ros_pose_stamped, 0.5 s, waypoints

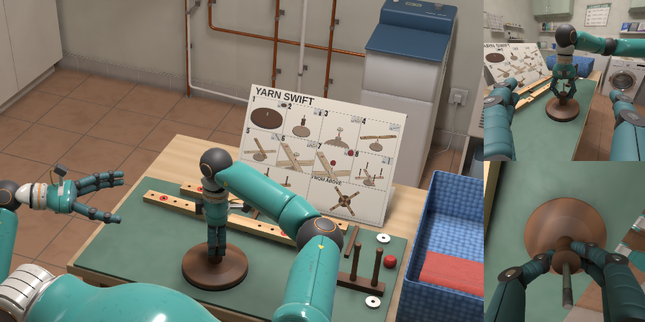R 523 68 77, -1 1 -100, -89 -45 0, 18, tips 0 -18 145, 12 17 146, -12 18 146. L 429 267 231, 43 -90 -7, -90 -43 0, 126, tips 0 75 145, 12 -74 147, -12 -74 147. Base. Camera -694 -413 1225, 78 27 -57, 34 -94 2
right_pose: {position: {x: 0.5230, y: 0.0682, z: 0.0773}, orientation: {x: -0.851, y: 0.525, z: 0.004, w: 0.001}}
right_gripper: {position: 0.0181}
right_thumb: {thumb_x: 0.0000, thumb_y: -0.0178, thumb_z: 0.1446}
right_index: {index_x: 0.0115, index_y: 0.0169, index_z: 0.1460}
right_middle: {middle_x: -0.0115, middle_y: 0.0179, middle_z: 0.1462}
left_pose: {position: {x: 0.4291, y: 0.2667, z: 0.2309}, orientation: {x: 0.619, y: -0.390, z: 0.576, w: 0.365}}
left_gripper: {position: 0.1261}
left_thumb: {thumb_x: 0.0000, thumb_y: 0.0752, thumb_z: 0.1454}
left_index: {index_x: 0.0115, index_y: -0.0741, index_z: 0.1465}
left_middle: {middle_x: -0.0115, middle_y: -0.0741, middle_z: 0.1465}
base: {forward: 0.0000, left: 0.0000, turn_left: 0.000}

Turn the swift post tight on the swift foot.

right_pose: {position: {x: 0.5220, y: 0.0665, z: 0.0781}, orientation: {x: -0.447, y: 0.894, z: 0.006, w: -0.001}}
right_gripper: {position: 0.0031}
right_thumb: {thumb_x: 0.0000, thumb_y: 0.0133, thumb_z: 0.1266}
right_index: {index_x: 0.0115, index_y: -0.0071, index_z: 0.1350}
right_middle: {middle_x: -0.0115, middle_y: -0.0080, middle_z: 0.1342}
left_pose: {position: {x: 0.4286, y: 0.2667, z: 0.2311}, orientation: {x: 0.619, y: -0.390, z: 0.576, w: 0.365}}
base: {forward: 0.0000, left: -0.0001, turn_left: 0.000}
